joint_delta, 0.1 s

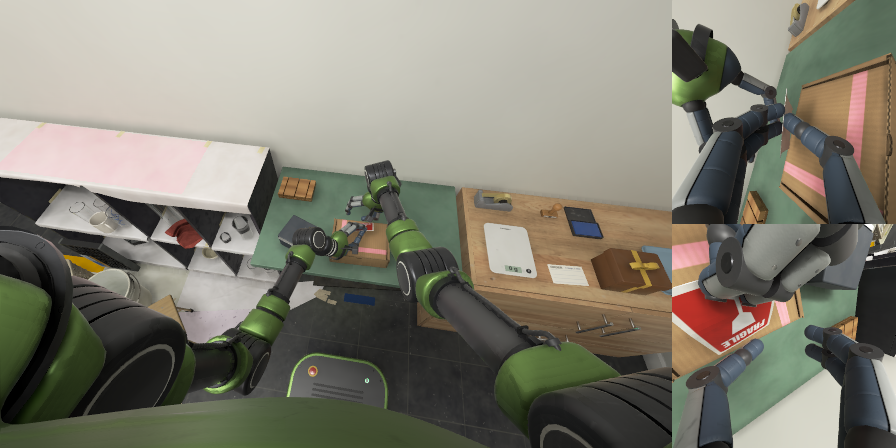R joints -19 36 47 -9 -87 -63, 649 17 149, 7 49 -87, 12 86 50, 45, tips 0 -32 146, 12 31 147, -12 31 147. L joints -12 0 85 34 -65 -20, 575 -5 158, 74 -60 -32, -51 -18 -84, 0, tips 0 6 145, 12 -7 146, -12 -6 147. Torso joints 794. Base. Camera 102 11 984, 51 8 -86, 15 -99 0

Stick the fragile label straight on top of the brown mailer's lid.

R500500500500500500501t500500500i500500500m500500500 L490504488456504493500t500494497i500505498m500506498 B500500500
